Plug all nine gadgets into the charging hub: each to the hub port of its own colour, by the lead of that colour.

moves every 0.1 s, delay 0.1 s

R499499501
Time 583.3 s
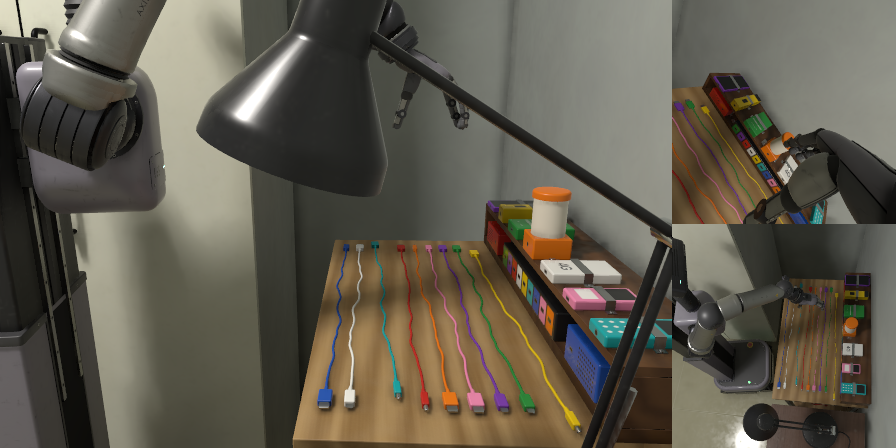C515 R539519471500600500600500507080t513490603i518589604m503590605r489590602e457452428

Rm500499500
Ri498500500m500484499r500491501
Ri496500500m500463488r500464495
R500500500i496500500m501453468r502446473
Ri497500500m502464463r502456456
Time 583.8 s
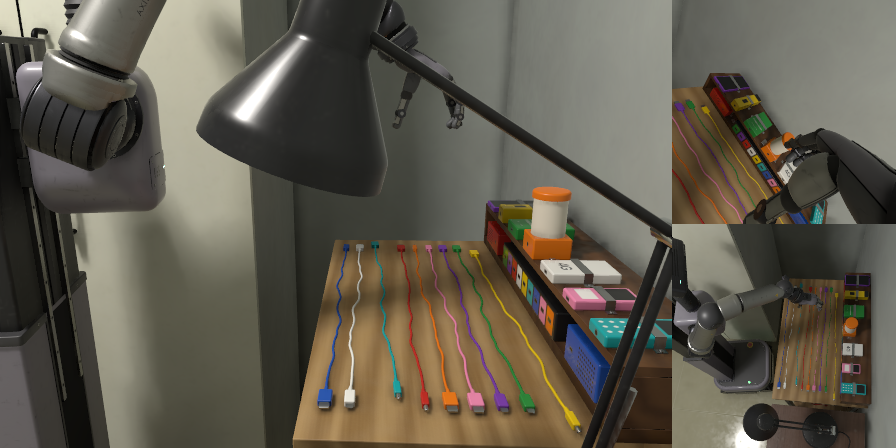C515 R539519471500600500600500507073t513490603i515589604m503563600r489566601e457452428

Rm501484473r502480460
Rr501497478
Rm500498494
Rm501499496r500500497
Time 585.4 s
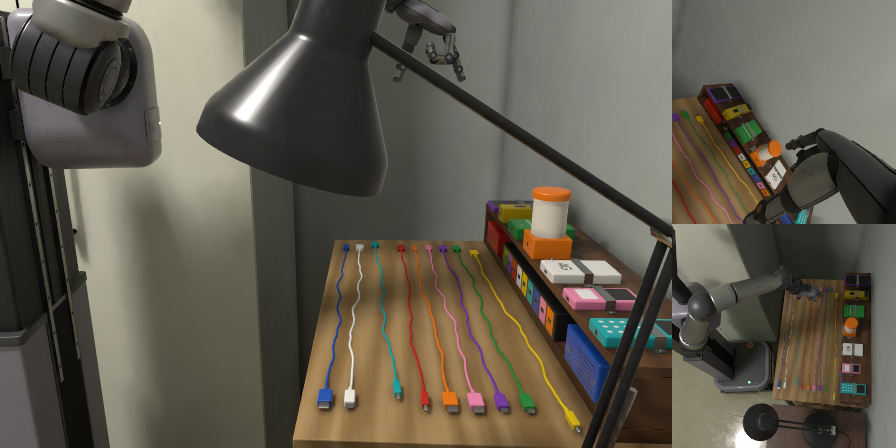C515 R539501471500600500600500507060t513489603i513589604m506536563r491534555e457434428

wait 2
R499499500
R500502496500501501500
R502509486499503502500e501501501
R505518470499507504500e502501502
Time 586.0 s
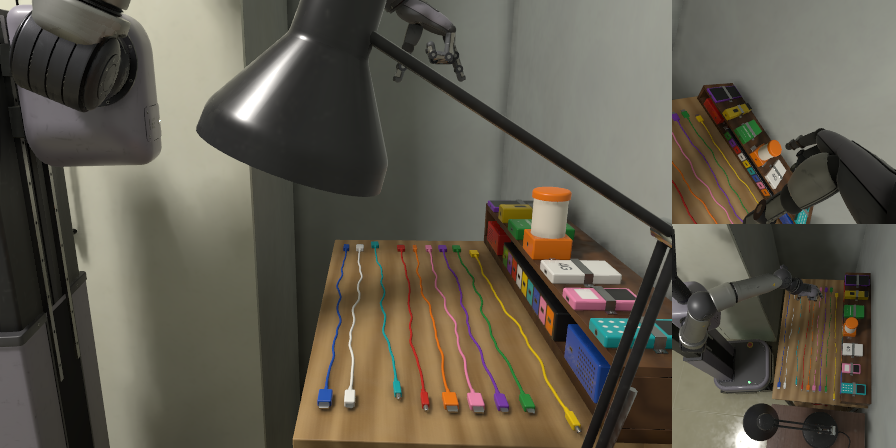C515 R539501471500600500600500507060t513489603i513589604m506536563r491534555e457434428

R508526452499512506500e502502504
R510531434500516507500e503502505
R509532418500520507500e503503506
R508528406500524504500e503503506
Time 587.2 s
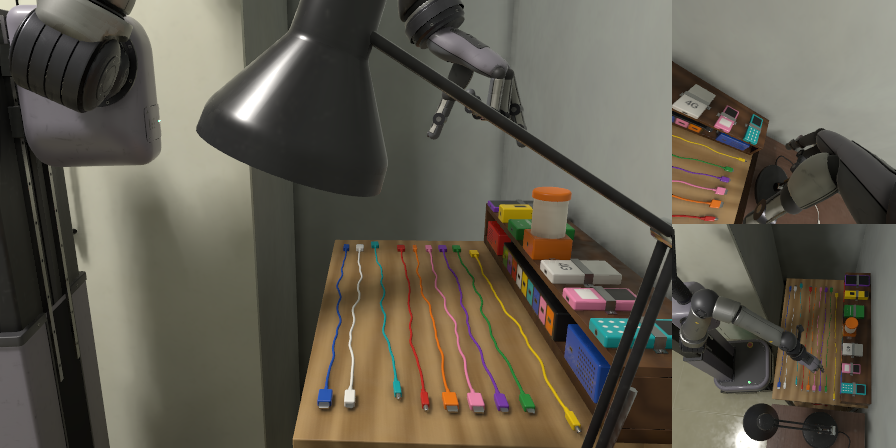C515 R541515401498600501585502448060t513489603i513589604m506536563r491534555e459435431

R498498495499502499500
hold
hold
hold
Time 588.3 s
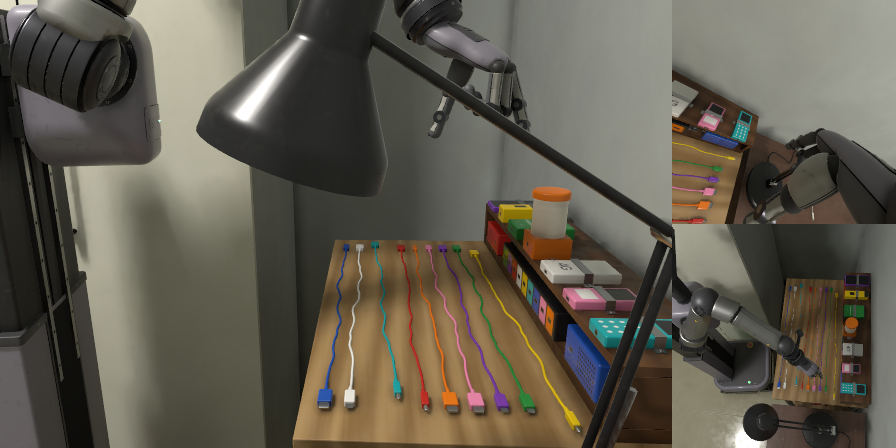C515 R540514397500600500583500444060t513489603i513589604m506536563r491534555e458435432

B499499503
B496496512
B491491525
B486486540
B481482552
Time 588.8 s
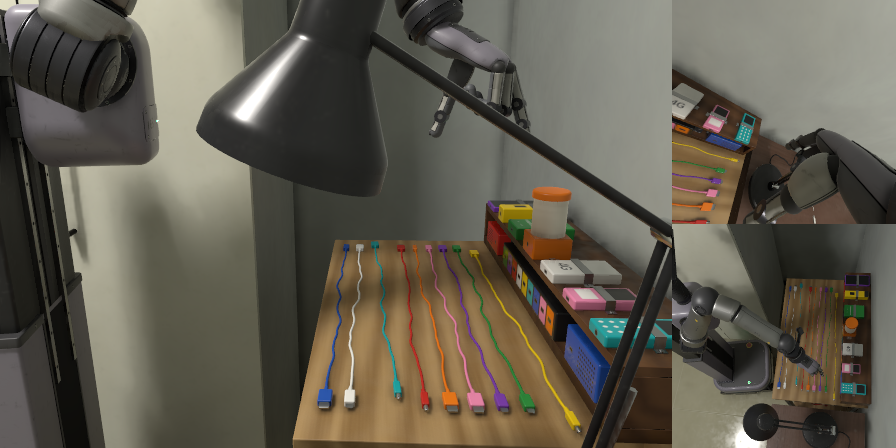C515 R541515400500600500585500447060t513489603i513589604m506536563r491534555e458435433

B478478562
B476475570
B475474575
B474473576
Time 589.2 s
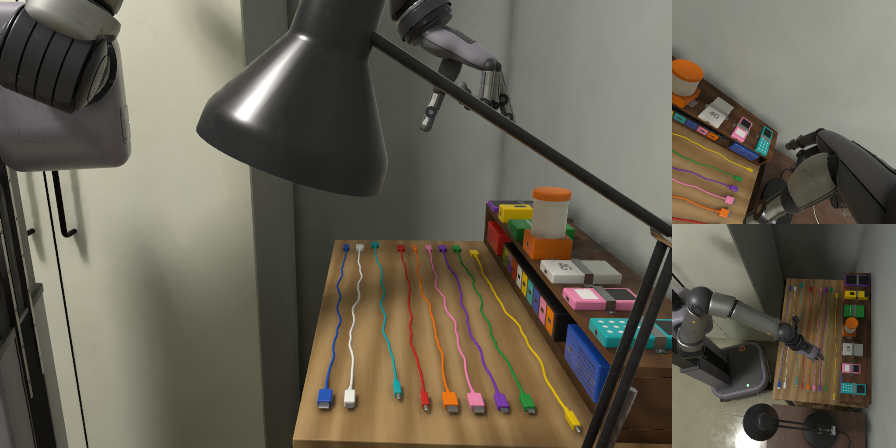C515 R541514416500600500593500462060t513489603i513589604m506536563r491534555e454435433

B474474574
B476475569
B479478562
B482482552
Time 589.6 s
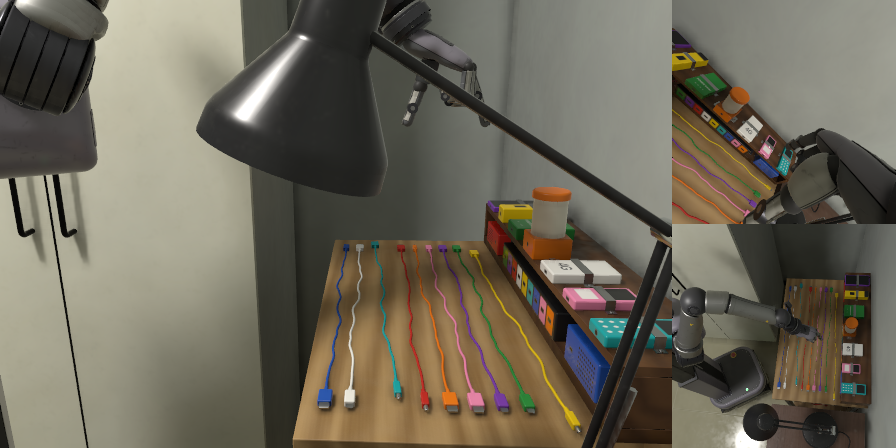C515 R538514434500600500599500483060t513489603i513589604m506536563r491534555e449435433

B486487540
B491491526
B496496512
hold
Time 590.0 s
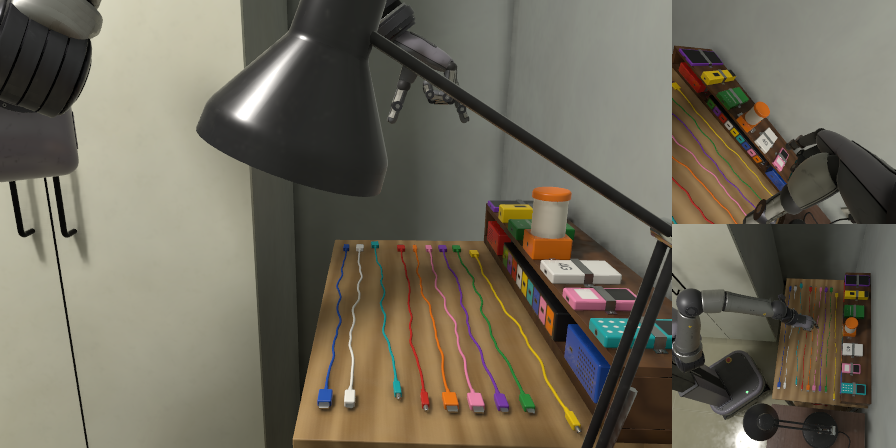C515 R534514444500600500600500496060t513489603i513589604m506536563r491534555e446435432

hold
hold
hold
hold
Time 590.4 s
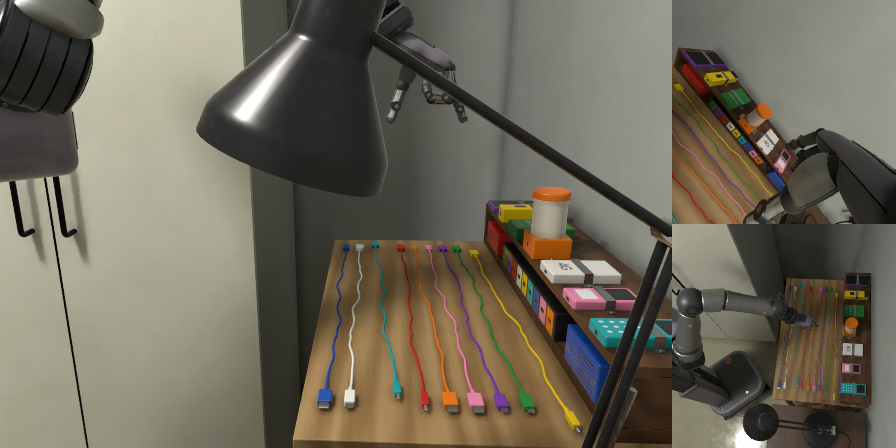C515 R534514445500600500600500496060t513489603i513589604m506536563r491534555e446435432

R501509508503501499500t500507501i500493501
R505522519507503499500t500512501i500489501
R509539533513505498500t500513501i500486501
R513552543518508497500t500512500i500487500
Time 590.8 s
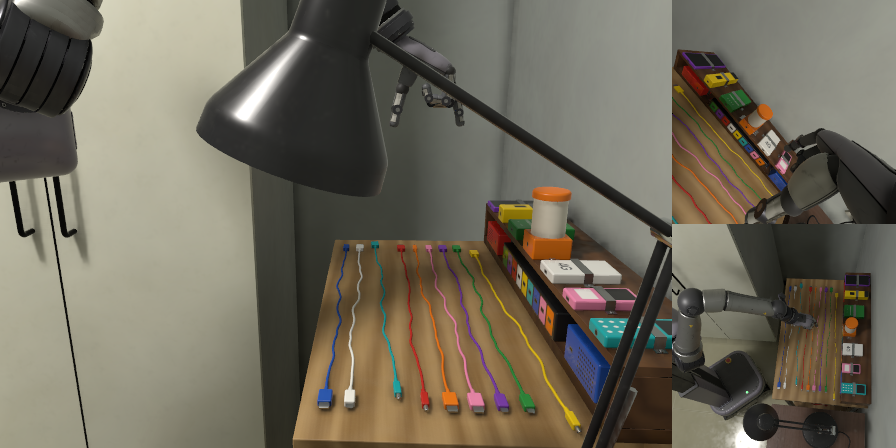C515 R535517447501600503600500495051t513496604i513582605m506536563r491534555e447436433

R515562550521509496500t500512500i500487500
R516566553523509496500t500513500i500488500
R516567553523509496500t500512500i500488500
R515566552523509496500t500510500i500495500
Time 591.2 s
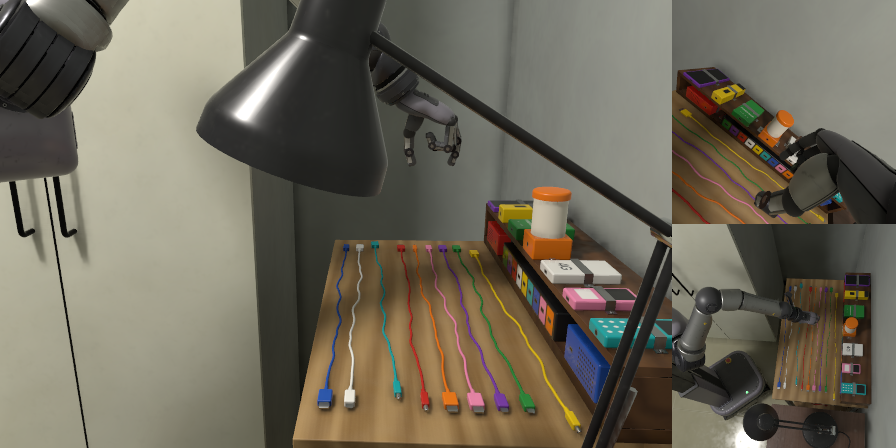C515 R540535462505597523599498486028t513511605i513566605m506536563r491534555e458446439

R515565552523509496500t500508500i500495500
R514563550522509496500t500502499i500494499m500500499
R512555543519508497500t502518494i503477493m500500498r500500498
R509544535515507497500t500505499i500495499m500500499r501500500
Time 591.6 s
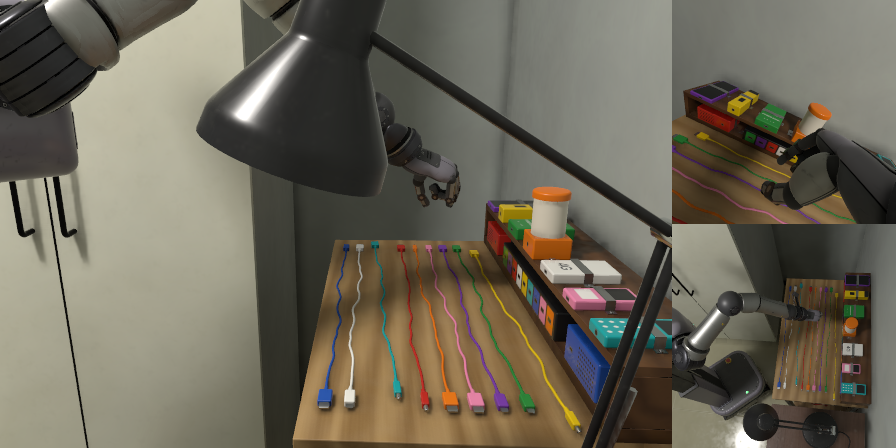C515 R546555480512588545597499476014t513521604i513558605m506536563r491534555e469464445

R505527522510504498500t502521493i503483493m500500498r500500499
Rt499492503i498512504m499500501r500500501
Ri498511503
R499500501i498512503
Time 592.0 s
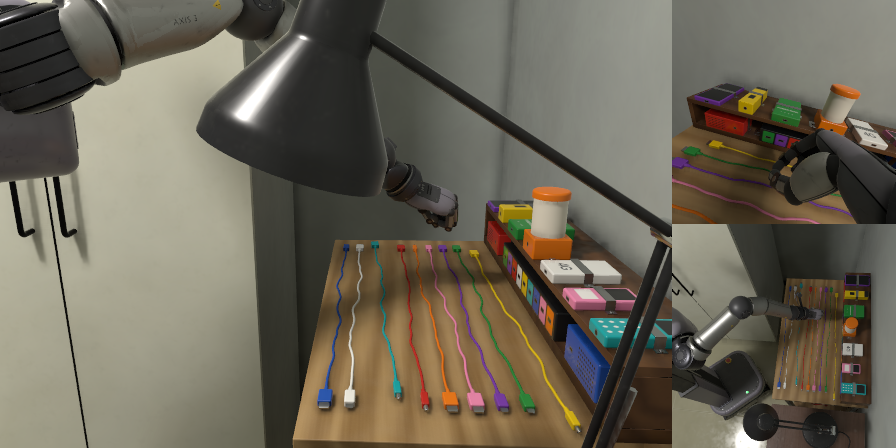C515 R549567489517581556596500471000t514534601i516544602m505536561r492534554e473477448

Ri498505501
hold
R499499500
R499499499 B500500501
R499499497500501500500 B501500502
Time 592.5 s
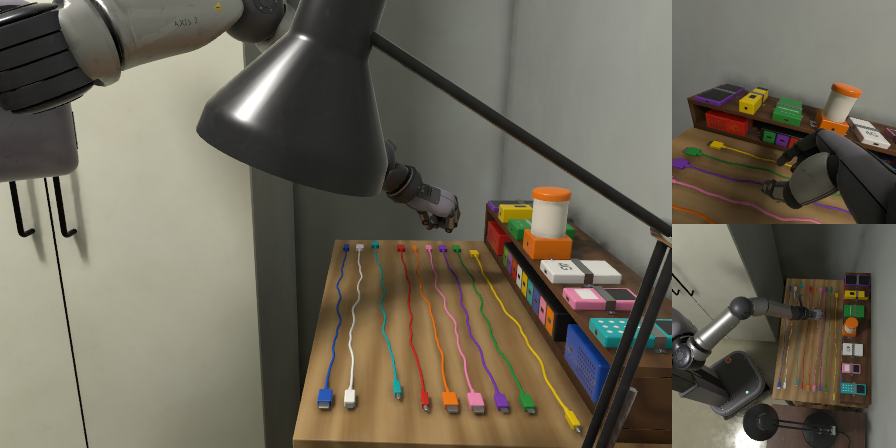C515 R549567489517581556596500471012t513522605i513557606m505536562r492534555e473478448

R499499495 B501500503
R500499494 B501499504
R500499492500501499500 B502499505
R500499490500502499500 B502499506
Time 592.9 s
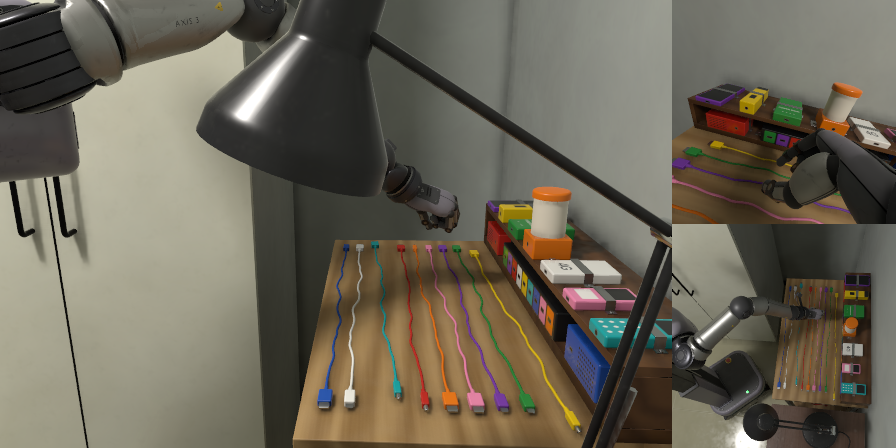C515 R549567489517581556596500471012t513522605i513557606m505536562r492534555e474477448

R500499489 B502499507
R500499488500502500500 B502499509
R500498486500503500500 B503499510
R501499484 B503499510
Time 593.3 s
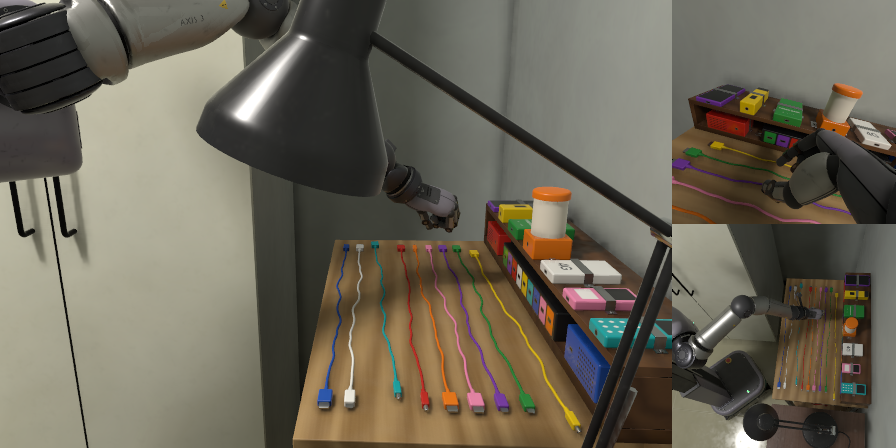C515 R549567490517581556596500471012t513522605i513557606m505536562r492534555e475476449

R501499483500503500500 B503499511
R501499481500503500500 B504498512
R500499480500503500500 B504498513
R501499478500504500500 B504498514
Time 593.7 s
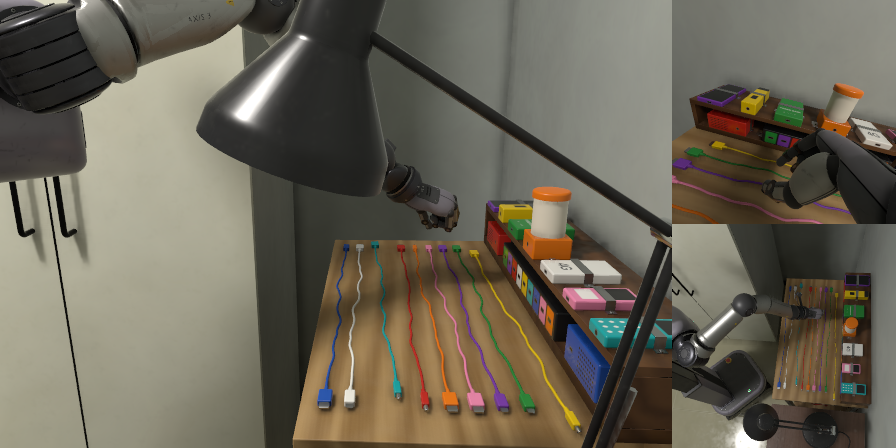C515 R549567490517581556596500471012t513522605i513557606m505536562r492534555e477475450

R501499477500504500500 B504499515
R501498476500504500500 B505498516
R501499474500504500500 B505498516
R502500473500505500500 B505498517
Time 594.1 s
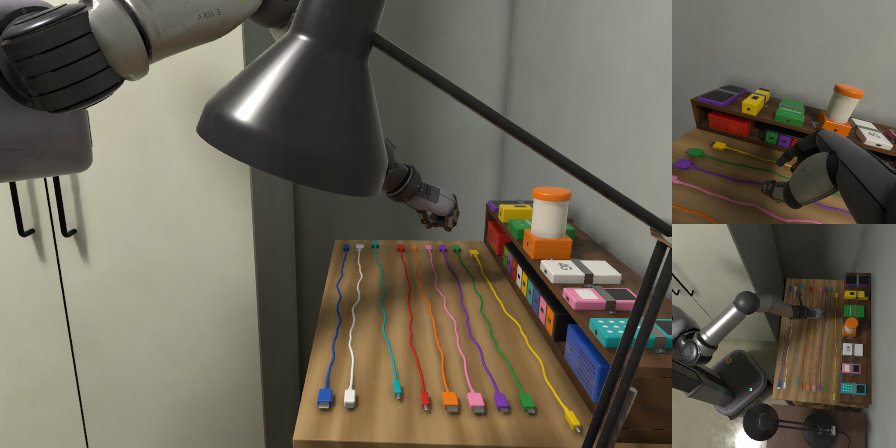C515 R548567490517581556596500471012t513522605i513557606m505536562r492534555e480472451

R502499471500505500500 B505498518
R501498470500505500500 B506497519
R501499469500505500500 B506497520
R502500468500505500500 B506498521
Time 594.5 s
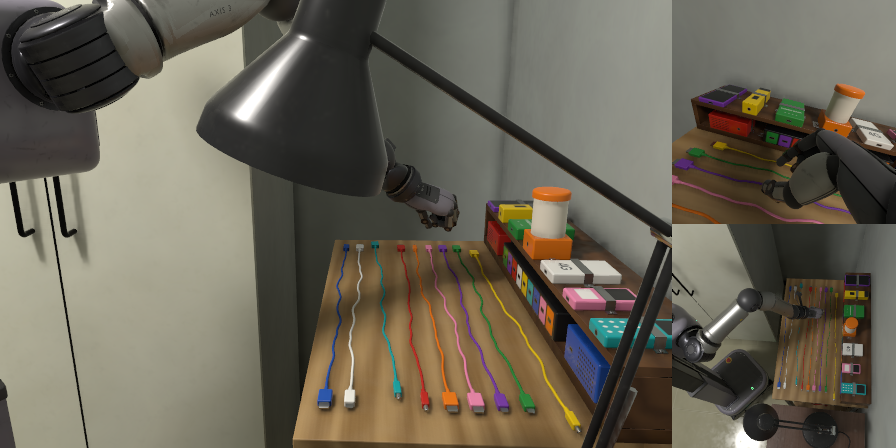C515 R549567491517581556596500471012t513522605i513557606m505536562r492534555e483470452

R503499467500506500500 B506498521
R502499467500506500500 B506497521
R502499465500506500500 B506497522
R502499463500506500500 B507497523
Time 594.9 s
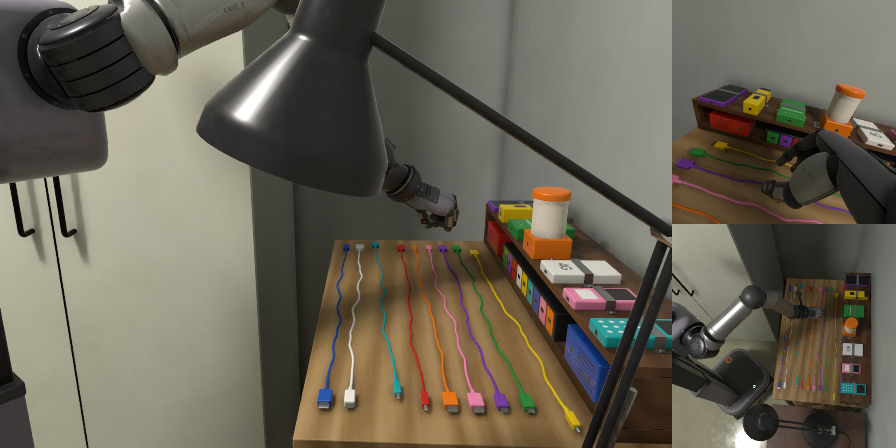C515 R548567491517581556596500471012t513522605i513557606m505536562r492534555e487468454

R502499463500506500500 B507497523
R502499463500506500500e506494486 B507497523
R503499462500506500500e506494486 B507498524
R502499461500506500500e507495485 B507497525
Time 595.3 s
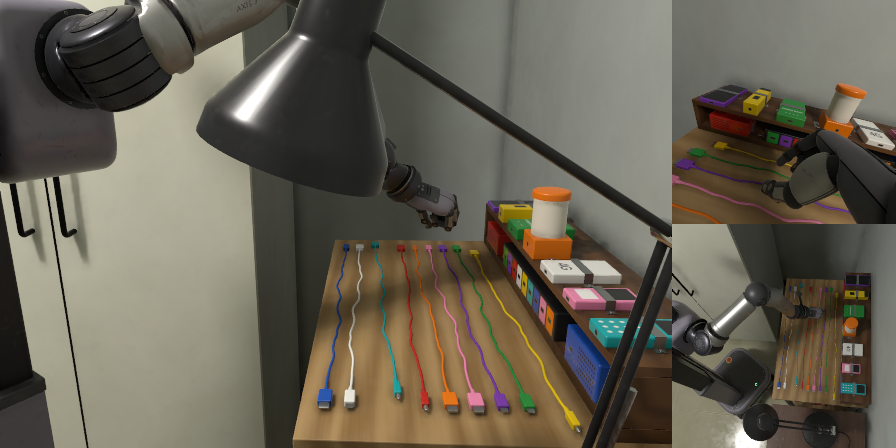C515 R549567491517581557596500471012t513522605i513557606m505536562r492534555e491466457

R502499461500507499500e509494483 B507497525
R502499460500507500500 B508497525
R503499459499507500500 B508497525
R502499460499507500500 B508497525
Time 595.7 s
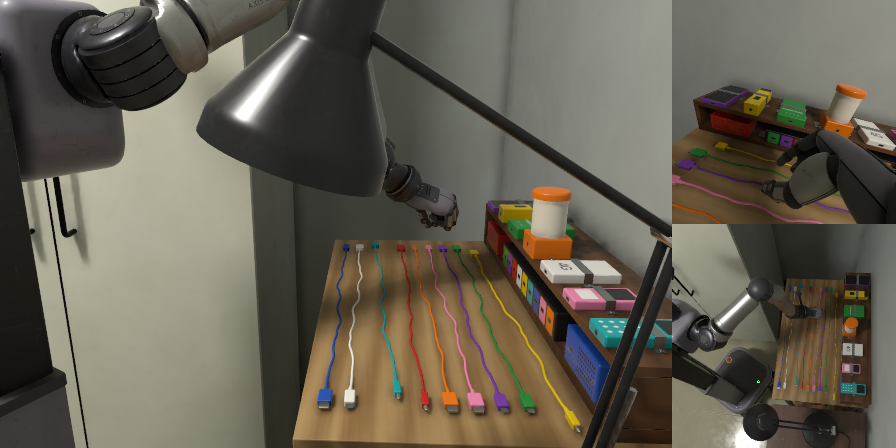C515 R548567491517581557596500471012t513522605i513557606m505536562r492534555e494464460

R503499460500507500500 B507497526
R503499459500507500500 B507497526
R503499459500507500500 B507497526
R503500458500507500500 B508497526
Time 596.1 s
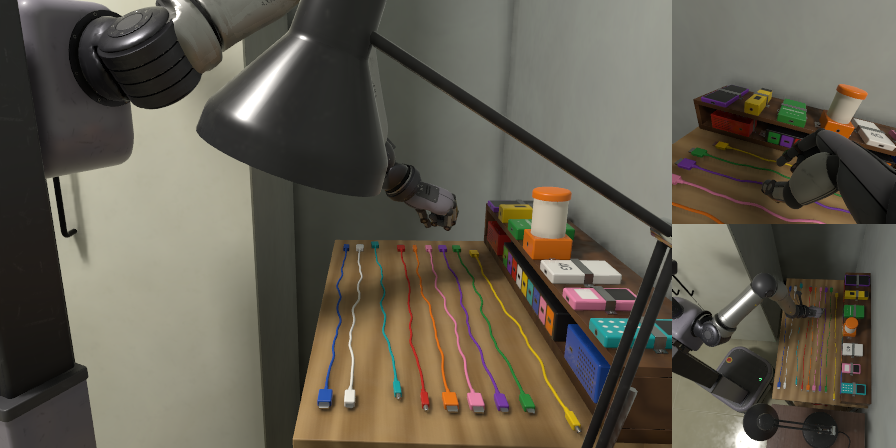C515 R548567492517581556596500472012t513522605i513557606m505536562r492534555e498462463

R503500458500507500500 B508497526
R502499459500507499500 B508497526
R502499459500507500500 B508497526
R502499459500507500500 B507496525
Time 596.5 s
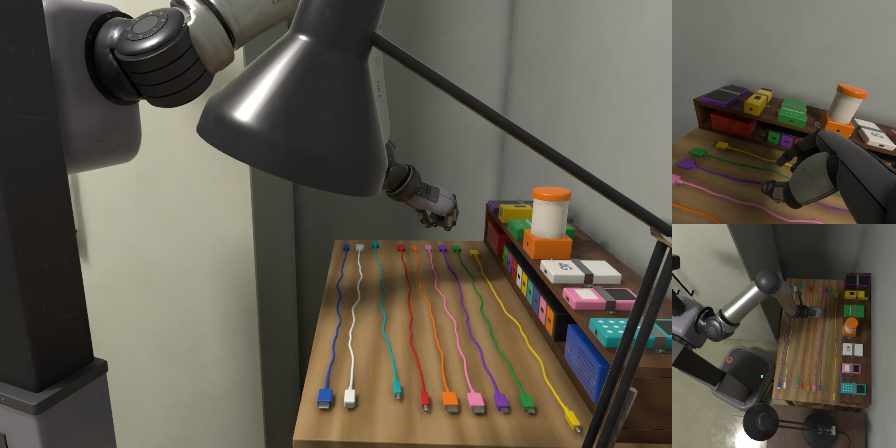C515 R548567492517581556596500472012t513522605i513557606m505536562r492534555e502461467

R503499459500507500500 B507496525
R503499459500506500500 B507497525
R503499460500506500500 B508498525
R502499461500506500500 B507497525
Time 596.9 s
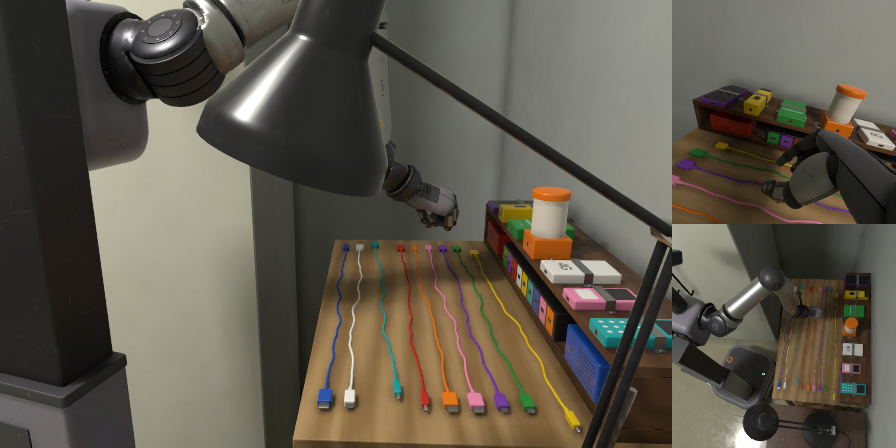C515 R549567491517581557596500471012t513522605i513557606m505536562r492534555e505460470

R502500462500507500500 B507497525
R503500461500507500500 B507497524
R503500462500506499500 B507497523
R502499463500506500500 B507497523
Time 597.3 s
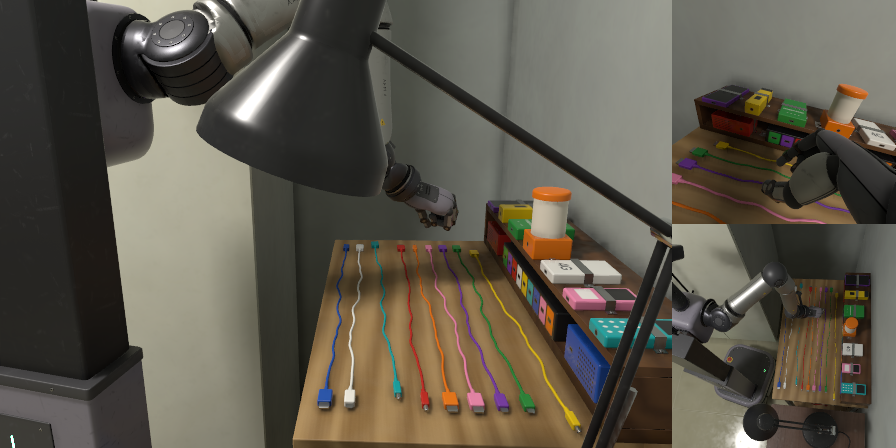C515 R548567492516581557596500472012t513522605i513557606m505536562r492534555e507460474

R502499464500506500500 B507497523
R502499465500506500500 B507497522
R502499466500506500500 B506498521
R503500467500506500500 B506498520
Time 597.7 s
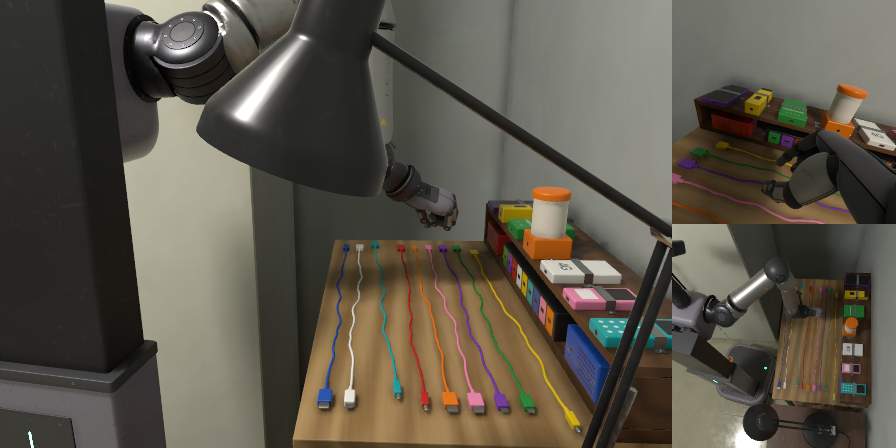C515 R548567492516581557596500472012t513522605i513557606m505536562r492534555e510460478

R502499467499506500500 B506498520
R502499468500505499500 B506497520
R502500470500505499500 B505497519
R502500471500505500500 B505498518
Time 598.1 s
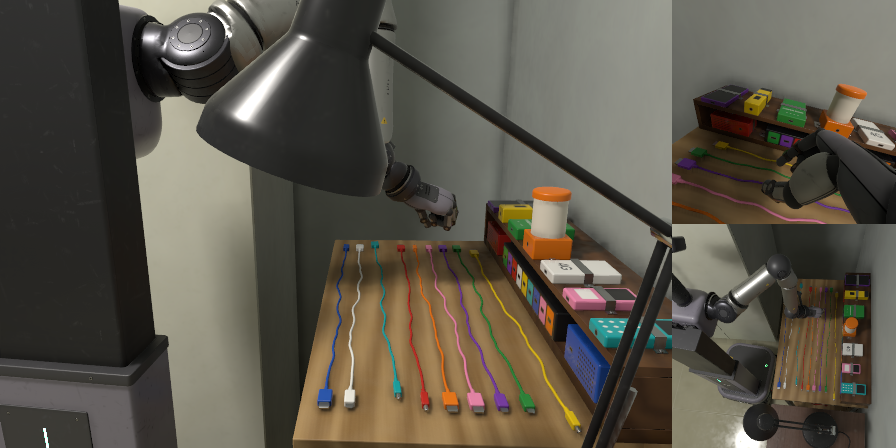C515 R548567492517581556596500472012t513522605i513557606m505536562r492534555e511461482

R502499472500505500500 B505498517
R501499473500504500500 B505498516
R501499475500504500500 B504498515
R502500476500504500500 B504498515
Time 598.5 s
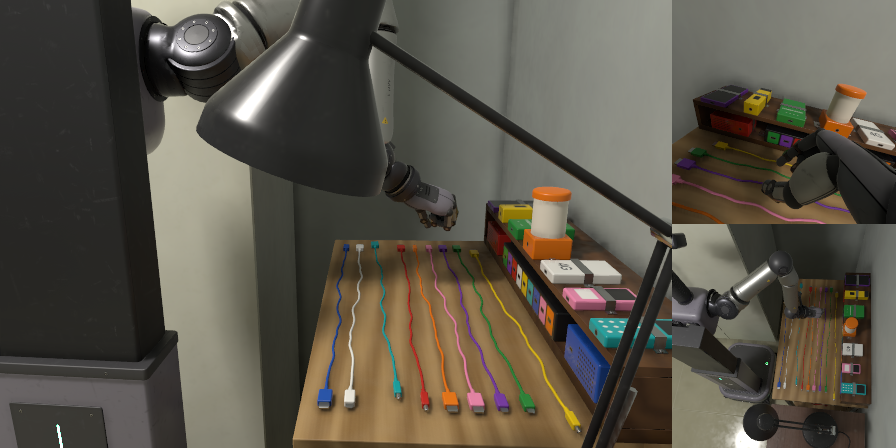C515 R548567491517581557596500471012t513522605i513557606m505536562r492534555e512461486

R501499477500504500500 B504498514
R501499479500504500500 B504499513
R501499481 B504499511
R501499483500503500500 B503499511
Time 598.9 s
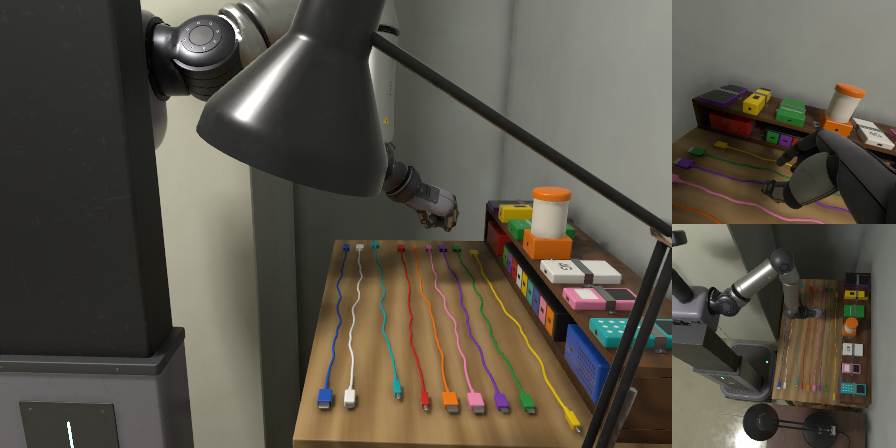C515 R548567491517581557596500471012t513522605i513557606m505536562r492534555e512462490

R501499484500503500500 B503498510
R501500485 B503499509
R501499487500502500500 B502499508
R500499489499502499500 B502499507
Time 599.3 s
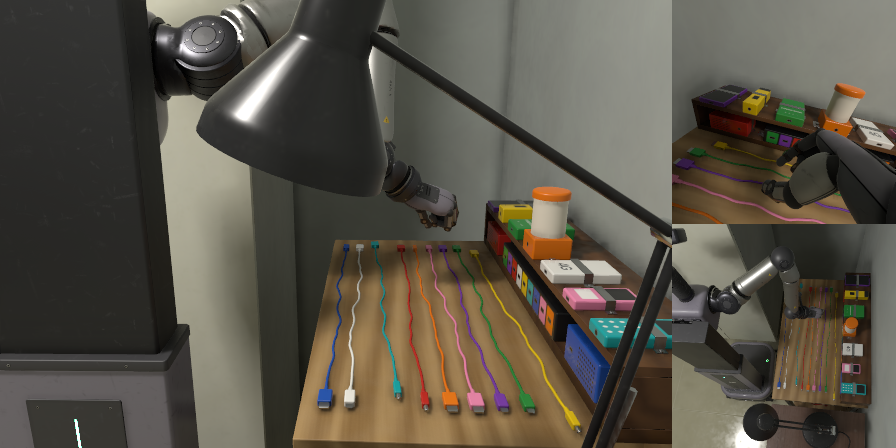C515 R548567491517581557596501471012t513522605i513557606m505536562r492534555e513463493

R500499490 B502499506
R500500491 B502500504
R500500494500501500500 B501500504
R499499495
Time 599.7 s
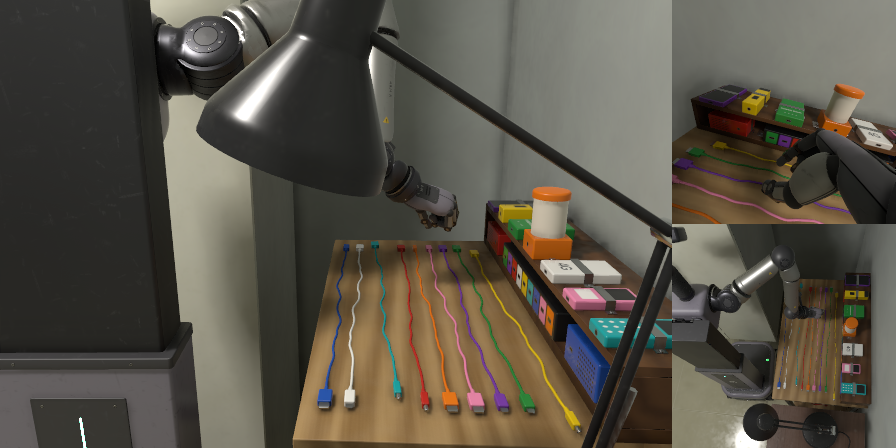C515 R548567490517581556596500471012t513522605i513557606m505536562r492534555e513464495

B500499502
R500499498
R500499499
hold
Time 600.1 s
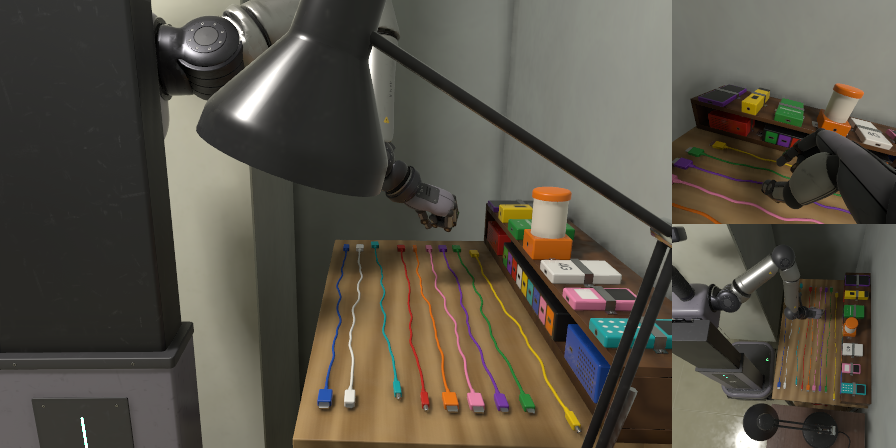C515 R548567490517581556596500471012t513522605i513557606m505536562r492534555e513464495

hold
R505504510500503497500t500498500i500502500
R513509521500506494500
R524517537500510490500
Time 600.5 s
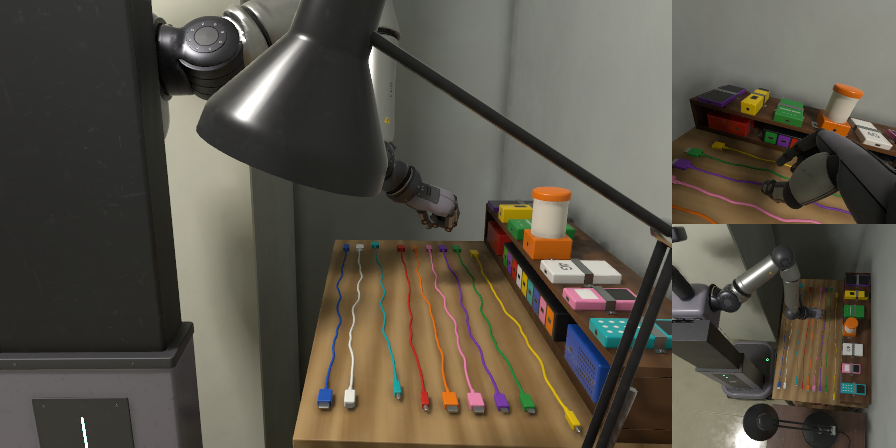C515 R549567490518581556596499471013t513521605i513557606m505536562r492534555e513464495

R532522549500514489500
R539524559500518494500
R542523563501520502500
R540521560501519508500
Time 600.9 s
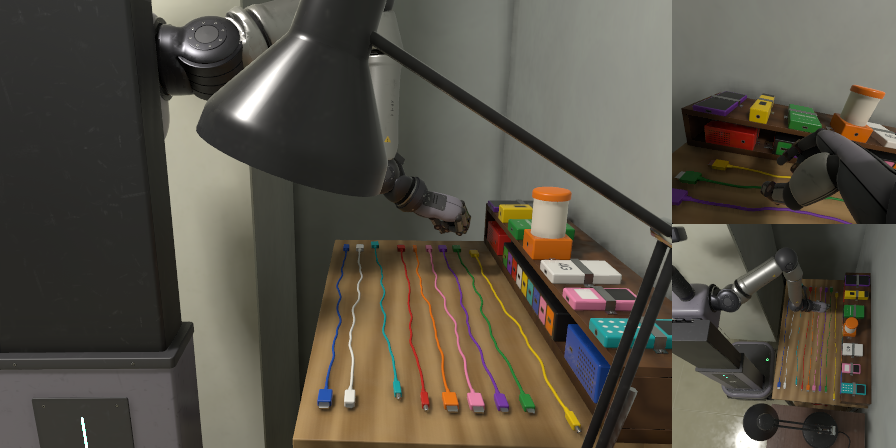C515 R559573504533578553590489458015t513520605i513559606m505536563r492534555e516471497

R534521553502516511500
R526522541502510509500
R519522530
R511516517501502502500
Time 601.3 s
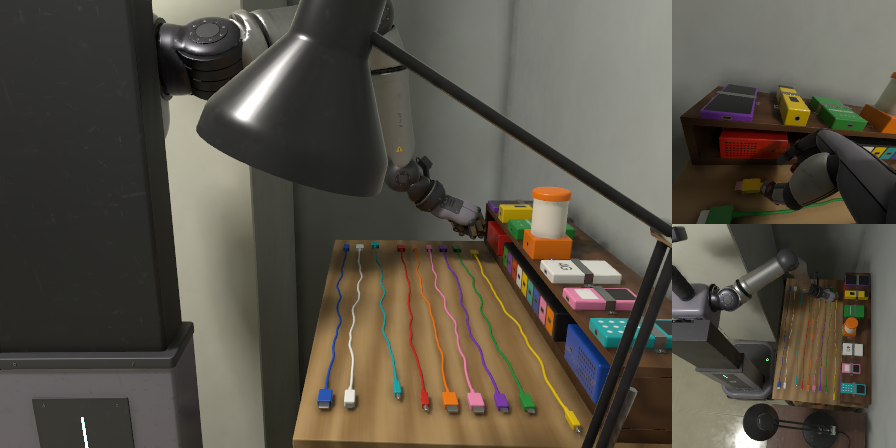C515 R571581521536581547582498442015t513520605i513559606m505536563r492534555e516477501

R505509508
hold
hold
hold
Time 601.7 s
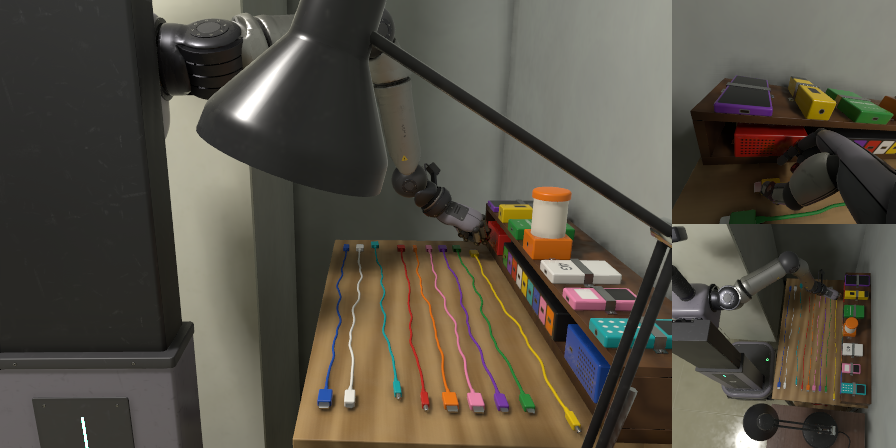C515 R574585525535581547581500441015t513520605i513559606m505536563r492534555e516483502

hold
R499505500
R498512500
R498516500
R499517500
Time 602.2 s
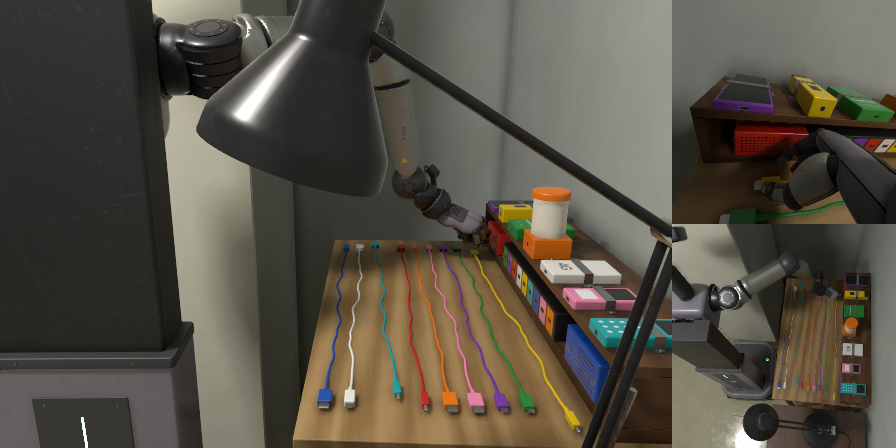C515 R574587525535581547581500441015t513520605i513559606m505536563r492534555e516484502

R499512500
hold
hold
hold
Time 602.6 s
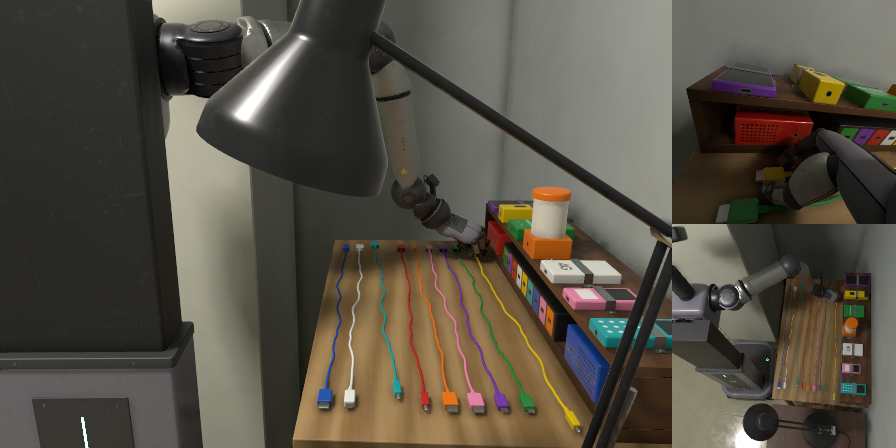C515 R574592526535581547581500441015t513520605i513559606m505536563r492534555e517489503

hold
R498499498500493500500t500502500i500498500
R497499497500486500500
R495499496501480501500
R495500496501478501500
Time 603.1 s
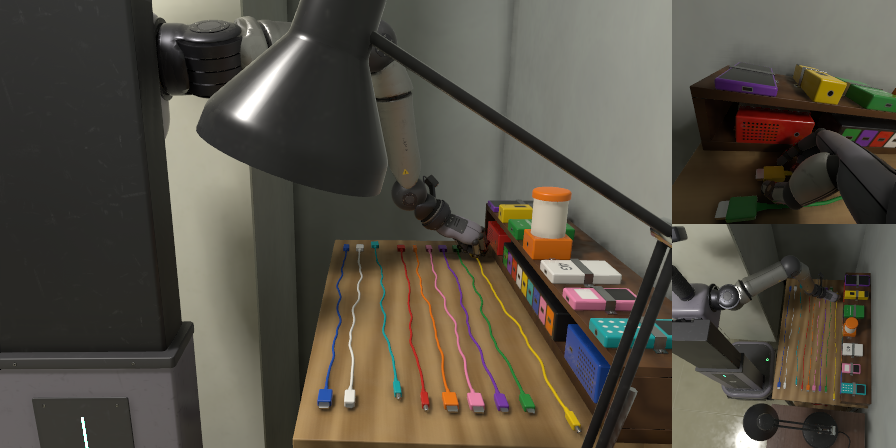C515 R574592525532581549584500446013t513521605i513558606m505536562r492534555e518488501

R495500497501477500500
R496500497500477500500
R496500497500477500500
R497499497500478500500
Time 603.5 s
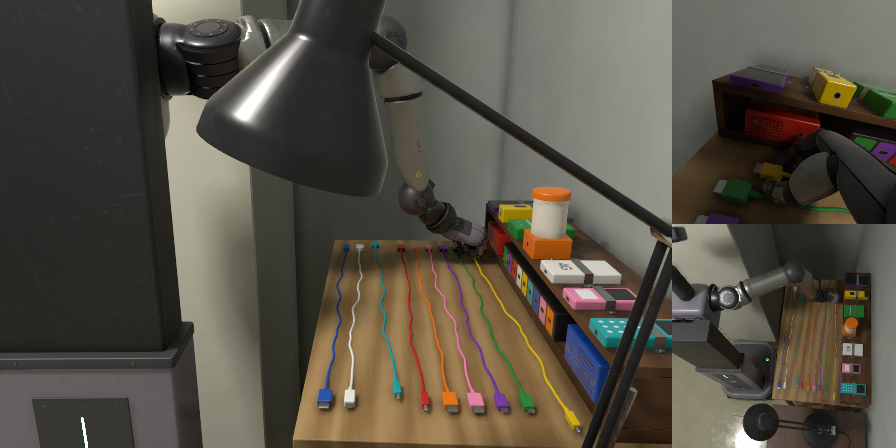C515 R572592525519581556595500468012t513522605i513557606m505536562r492534555e521488493

R497500497500484500500
hold
hold
hold
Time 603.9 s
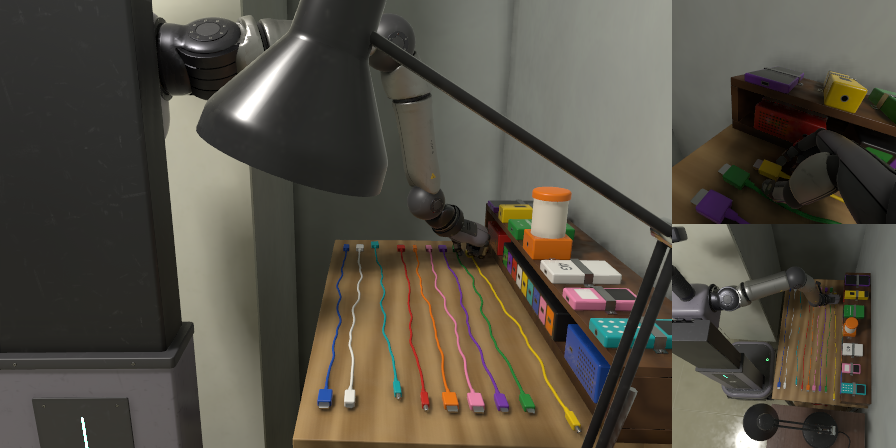C515 R572592524508581558599500487012t513522605i513557606m505536562r492534555e523488487

hold
Ri499499499
hold
Rt499502500i500495500
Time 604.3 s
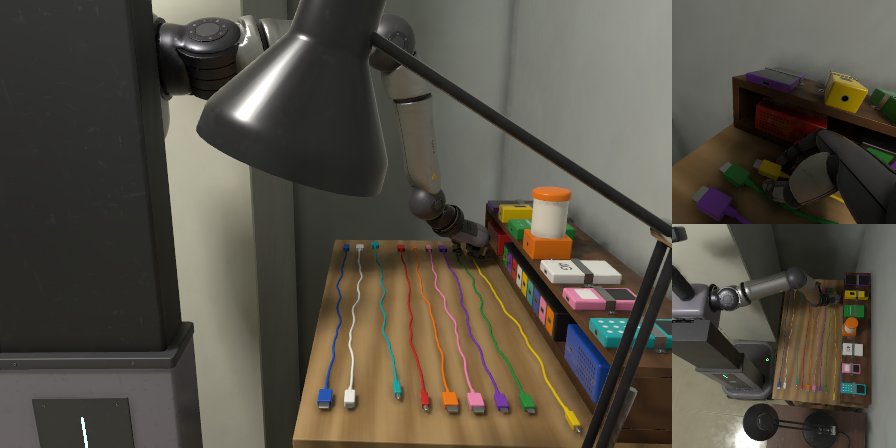C515 R571592524507581558599500487012t513522605i513557606m505536562r492534555e523488487

R501500500500499500500t499505500
R502502500500498499500i500495500
Rt500506500i501493500
Rt500506500i501493500
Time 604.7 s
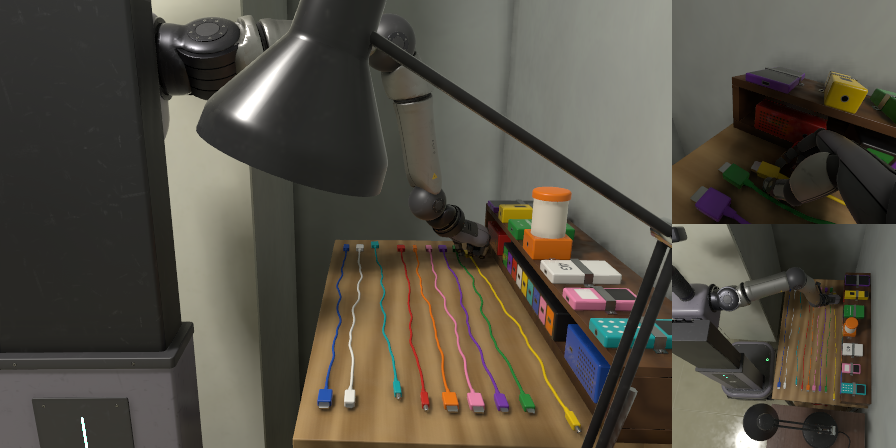C515 R572592524507581559599500488007t513525605i513554606m505536562r492534555e523488487

R501502501t499503499i500496499
Rt499510497i501491497m500500499r500500499
R498493501t500516494i502486494m501500497r500500497
R496482499500503501500t500520493i503483493
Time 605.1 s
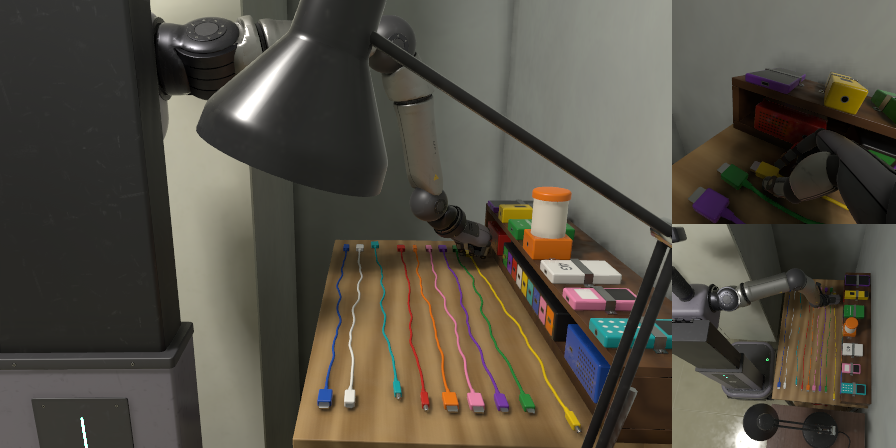C515 R572592524507581559599500489006t514525605i513551606m505536562r492534555e524489486

R486473494500512500500t500517494i502485494m500500497
R475470487500524500500t500511497i501490497m500500497r500500498
R465471481500533500500t500509497i501492497r500500498
R461473477499538500500t501511497i502490497m500500497r500500498
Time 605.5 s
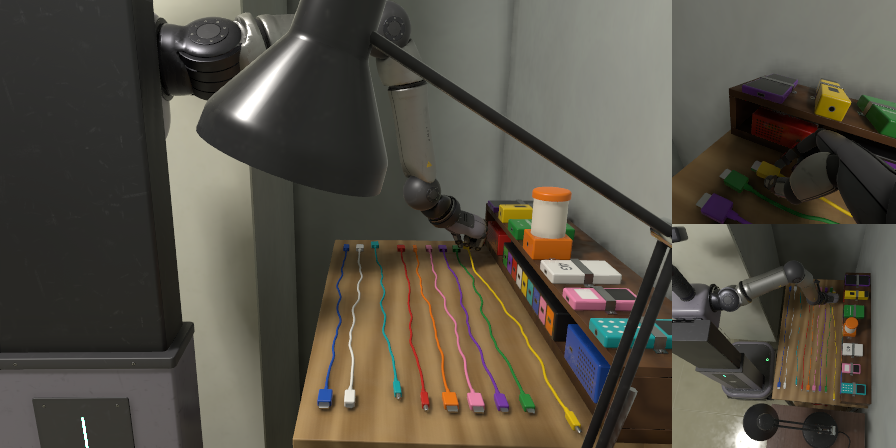C515 R569586522512581558598501479004t513527605i513551606m505536559r492534552e521481492

R459474476499540500500t501512496i502488496r500500498
R458474475499541500500t501514495i502486495m500500497r500500498
R457475476499541500500t502516495i503484494r500501498
R457475476499541500500t502517494i503483493m500500498r500501498e478476515
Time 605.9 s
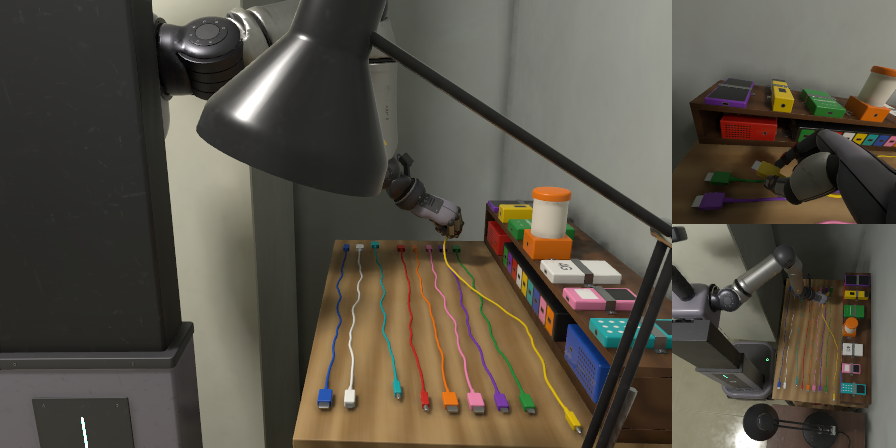C515 R558577515534581548581501441004t513527604i513552606m505537556r492534549e512471503

R457475479499541500500m500501498e481477508
R457475483499541500500r500501499e485479503
R457474496500541500500e487482501
R457473512500540500500e491487500
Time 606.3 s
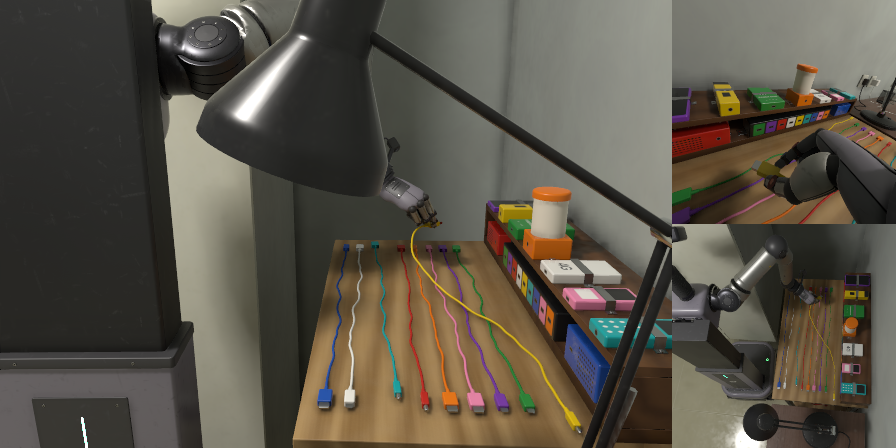C515 R545570507552581528547500412004t513527604i513551605m506537553r492535547e506463507

R460475524500539500500
R464478529500537501500
R481488511500528502500
R501500486
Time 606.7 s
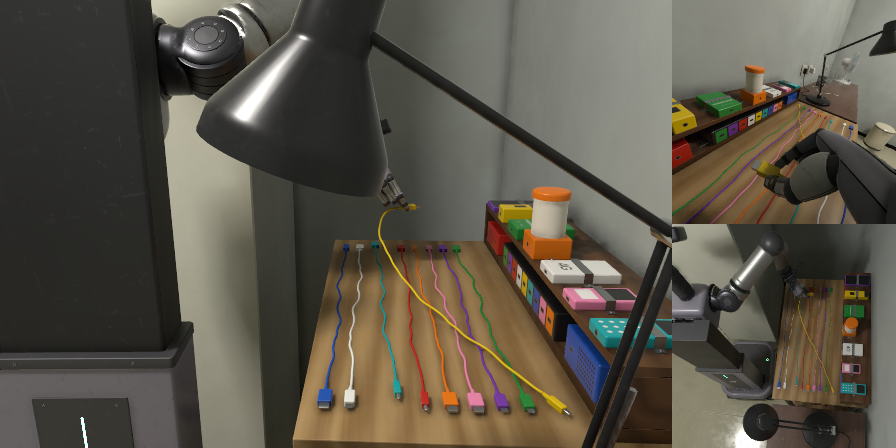C515 R533561511560580504506500400004t513527604i513551605m506538553r492536547e503460507

R522511461500505501500t502515495i503485495
R534518446500497500500t501510497i502490497r500501499
R539521439500493500500t500508498i501493498r500501500
R540523437500491500500t500509497i500490497
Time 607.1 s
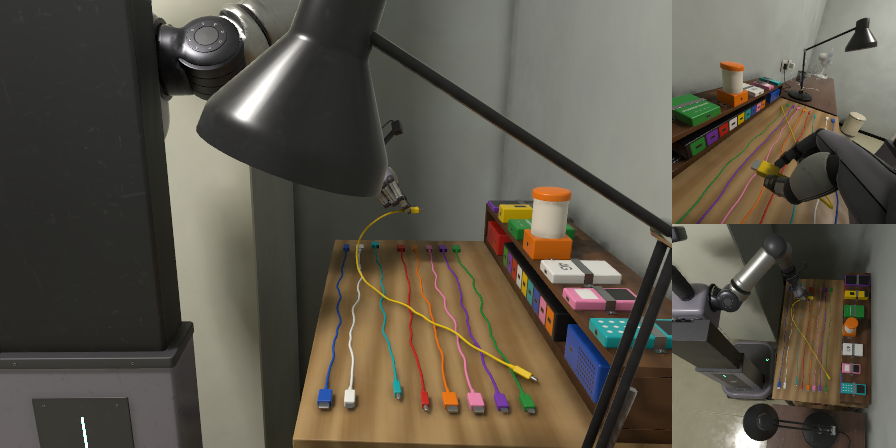C515 R537563504559581496493500400005t514527605i514552606m506538553r492536547e507461504

R540523436500490500500t501511497i501488496
R541523436500490500500t501513496i502487496
R540522438500492500500t501515495i502485494
R539522442500494500500t501516494i503484494
